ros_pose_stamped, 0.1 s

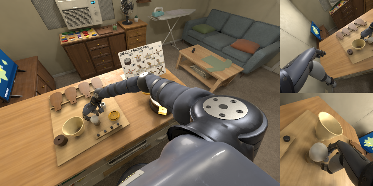R 587 -22 25, 0 0 -100, 30 95 0, 34, tips 15 23 124, 23 72 125, 6 71 125, -10 40 66, -21 39 60. L 380 332 432, 0 0 -100, -100 0 0, 96, tips 15 12 123, 21 -106 124, 4 -106 125, -13 -107 122, -28 -104 102. Base. Head -40 50. Camera 109 -49 715, 49 -41 -77, -64 -77 0
right_pose: {position: {x: 0.5869, y: -0.0215, z: 0.0252}, orientation: {x: -0.153, y: -0.988, z: -0.001, w: 0.001}}
right_gripper: {position: 0.0335}
right_thumb: {thumb_x: 0.0151, thumb_y: 0.0226, thumb_z: 0.1242}
right_index: {index_x: 0.0234, index_y: 0.0716, index_z: 0.1251}
right_middle: {middle_x: 0.0061, middle_y: 0.0705, middle_z: 0.1251}
right_ring: {ring_x: -0.0098, ring_y: 0.0399, ring_z: 0.0659}
right_little: {little_x: -0.0211, little_y: 0.0387, little_z: 0.0595}
left_pose: {position: {x: 0.3802, y: 0.3320, z: 0.4317}, orientation: {x: 0.707, y: -0.707, z: 0.000, w: 0.000}}
left_gripper: {position: 0.0960}
left_thumb: {thumb_x: 0.0150, thumb_y: 0.0120, thumb_z: 0.1231}
left_index: {index_x: 0.0211, index_y: -0.1057, index_z: 0.1242}
left_middle: {middle_x: 0.0040, middle_y: -0.1062, middle_z: 0.1253}
left_ring: {ring_x: -0.0125, ring_y: -0.1069, ring_z: 0.1215}
left_little: {little_x: -0.0281, little_y: -0.1044, little_z: 0.1022}
base: {forward: 0.0000, left: 0.0000, turn_left: 0.000}
head: {pan: -0.695, tilt: 0.880}

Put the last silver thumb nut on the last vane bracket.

right_pose: {position: {x: 0.5872, y: -0.0219, z: 0.0257}, orientation: {x: -0.153, y: -0.988, z: -0.001, w: -0.001}}
right_gripper: {position: 0.0267}
right_thumb: {thumb_x: 0.0151, thumb_y: 0.0266, thumb_z: 0.1242}
right_index: {index_x: 0.0234, index_y: 0.0676, index_z: 0.1251}
right_middle: {middle_x: 0.0060, middle_y: 0.0655, middle_z: 0.1251}
right_little: {little_x: -0.0208, little_y: 0.0386, little_z: 0.0595}
left_pose: {position: {x: 0.3799, y: 0.3315, z: 0.4319}, orientation: {x: 0.707, y: -0.707, z: 0.000, w: 0.000}}
head: {pan: -0.694, tilt: 0.880}
